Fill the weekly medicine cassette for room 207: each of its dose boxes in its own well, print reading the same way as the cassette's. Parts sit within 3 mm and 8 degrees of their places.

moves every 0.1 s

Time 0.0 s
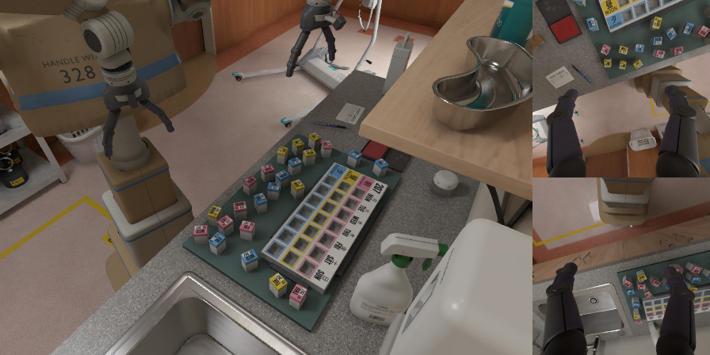C545 R430622401500600500580500560126t500426646i500574647e384534375 L532602455500600500420500440126t500575646i500426647e475524454

R498499500 L498498500
B500500497
B501501489
B501502477
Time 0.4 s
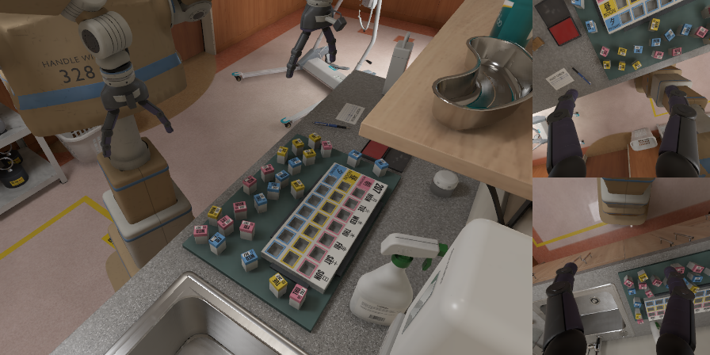C545 R429622400500600500581500558126t500426646i500574647e383534376 L532602452500600500419500442126t500575646i500426647e476524453

L498499500 B502504466
B503504455
B504505445
B504506436
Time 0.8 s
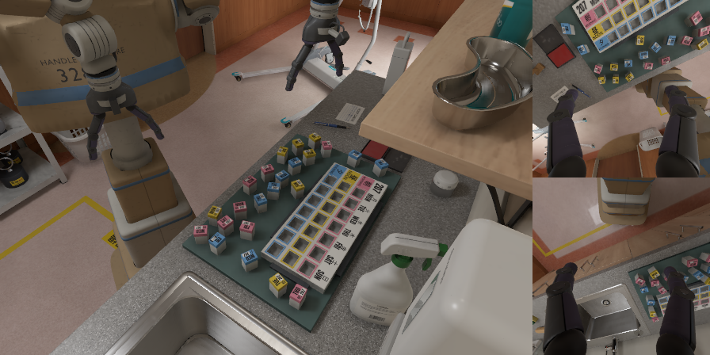C545 R423622395500600500588500547126t500426646i500574647e375534377 L532602433500600500412500453126t500575646i500426647e476524442

B504507430
B505507423
B505507420
B505508418
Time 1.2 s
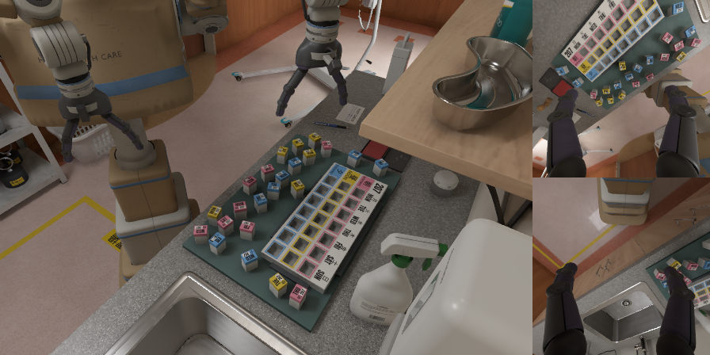C545 R411622390500600500597500526126t500426646i500574647e361534382 L526602402500600500403500474126t500575646i500426647e474524424

B505508418
B506508418
B505507423
B505507427
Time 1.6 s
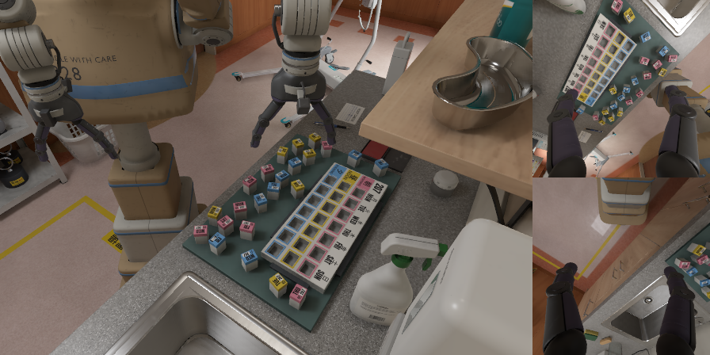C545 R399622386500600500600500503126t500426646i500574647e347534391 L513602372500600500400500497126t500575646i500426647e467524406

B504506434
B504505442
B503504451
B503504461
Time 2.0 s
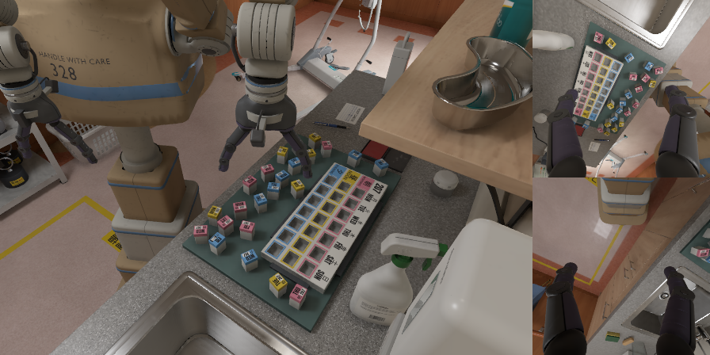C545 R389622386500600500599500487126t500426646i500574647e339534400 L500602353500600500401500513126t500575646i500426647e460524393

B502503471
B501502484
hold
hold
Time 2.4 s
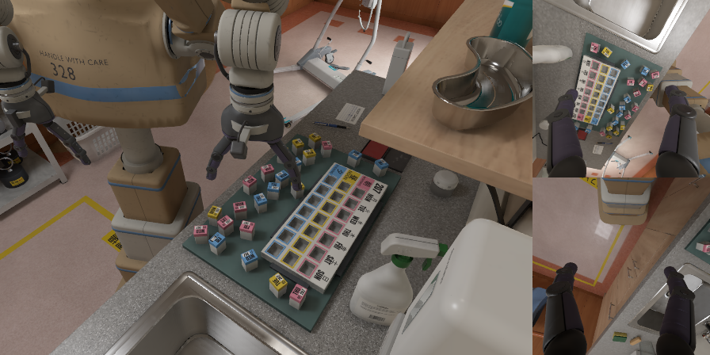C545 R387622386500600500598500483126t500426646i500574647e337534403 L496602349500600500402500517126t500575646i500426647e457524389

hold
hold
R499499501
hold
hold
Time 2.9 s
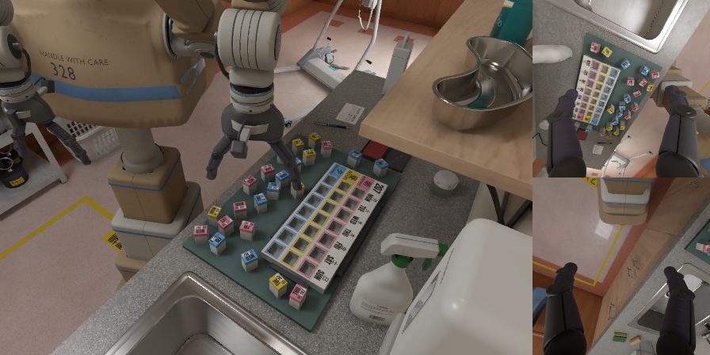C545 R387622386500600500598500483126t500426646i500574647e337534402 L496602349500600500402500517126t500575646i500426647e457524389

hold
R499498502 L499499502
R499495502e499503495 Le500499497
R499491501e498503493 Le499497495
R499489501e499500493 Le499495494
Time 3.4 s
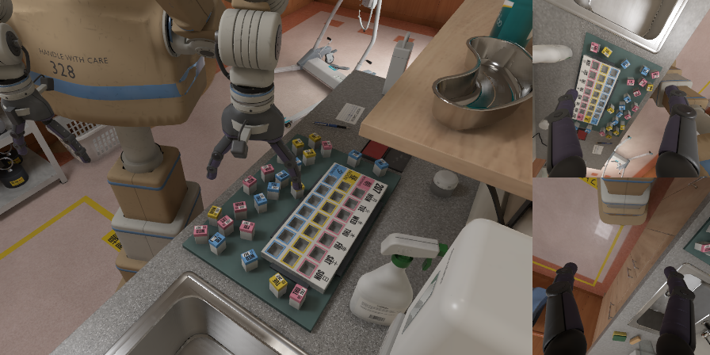C545 R387620386500600500599500483126t500426646i500574647e336535401 L496602349500600500402500517126t500575646i500426647e456523389

R499486501e500496494 Le499494493
R499483502e500493494 L499499502e498493492
R499481502e500491495 Le498492491
R499479502e500489495 Le498492490
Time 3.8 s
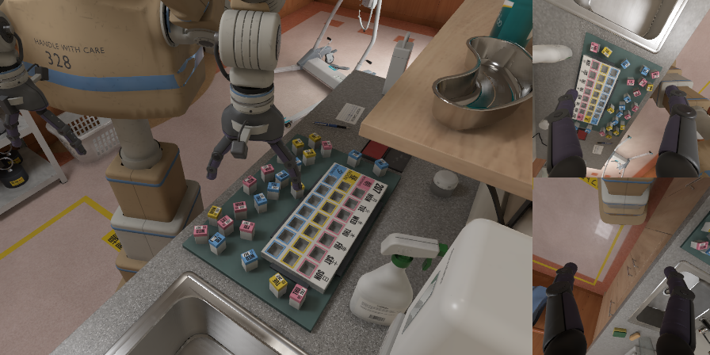C545 R387613386500600500599500483126t500426646i500574647e336532399 L496602349500600500402500517126t500575646i500426647e455520386

R499478502e500487495 Le499491490
R499477501e501486496 Le499490490
R499477502e501486496 Le499491490
R499478502e501485497 Le500491490
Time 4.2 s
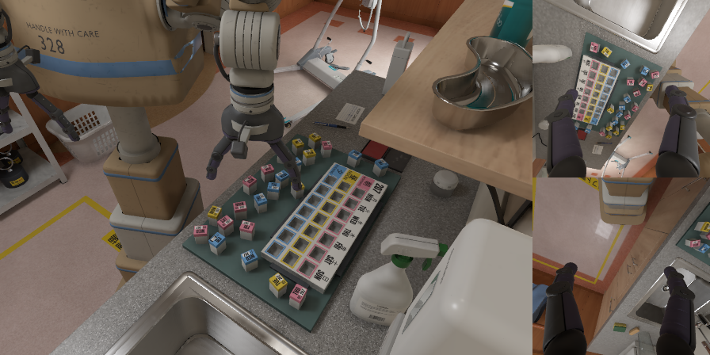C545 R387604386500600500599500483126t500426646i500574647e336526397 L496602349500600500402500517126t500575646i500426647e454515382

R499479502e501485497 Le500491491
R499480502e500484498 Le501492492
R499482502e500484499 Le501493493
R498485502e500486500 L499498502e501495494
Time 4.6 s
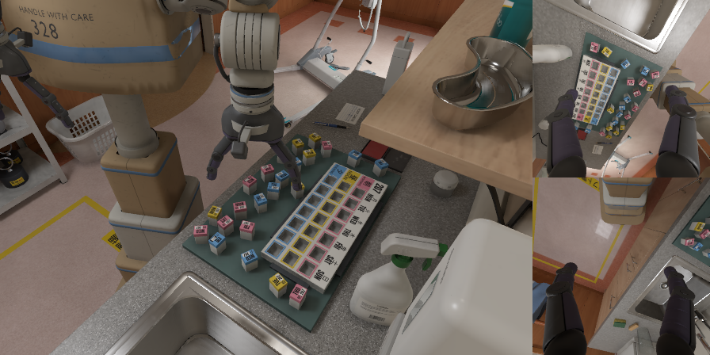C545 R387597386500600500599500483126t500426646i500574647e336520397 L496603349500600500402500517126t500575646i500426647e454511379

R499487501e500488500 Le501496495
R499490501e500492500 Le501497496
R499493502
hold
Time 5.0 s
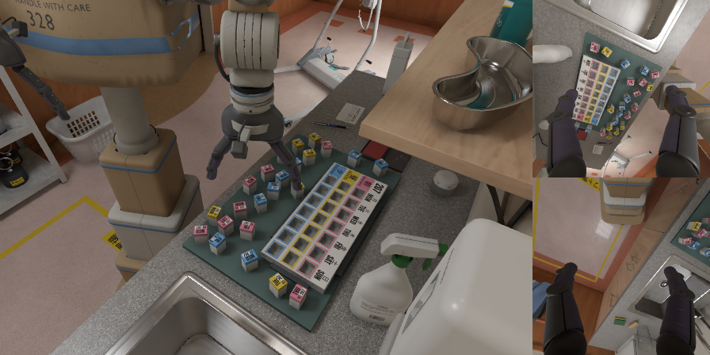C545 R387593386500600500599500483126t500426646i500574647e336516397 L496602349500600500402500517126t500575646i500426647e454510378

hold
hold
hold
B499500497
B496501486
